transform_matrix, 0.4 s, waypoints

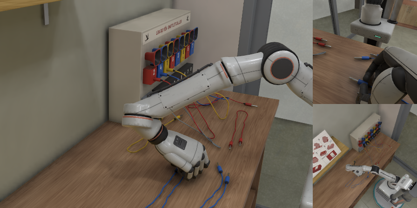R 539 162 1, 6 -45 -89, -99 -12 -1, 0, tips 26 51 154, 26 79 156, 9 61 99, -14 57 88, -30 57 79. Base. Camera 173 1243 684, 39 -84 -37, -90 -43 4
matrix: 0.102 -0.993 0.063 0.539 -0.882 -0.120 -0.455 0.162 0.459 -0.010 -0.888 0.001; gripper: 0.000; thumb: 0.026 0.051 0.154; index: 0.026 0.079 0.156; middle: 0.009 0.061 0.099; ring: -0.014 0.057 0.088; little: -0.030 0.057 0.079
base: 0.000 0.000 0.000

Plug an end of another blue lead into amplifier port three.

matrix: 0.166 -0.982 0.092 0.546 -0.873 -0.190 -0.450 0.155 0.459 -0.005 -0.888 0.033; thumb: 0.026 0.060 0.149; index: 0.028 0.070 0.152; middle: 0.009 0.061 0.092; ring: -0.014 0.058 0.082; little: -0.030 0.059 0.074
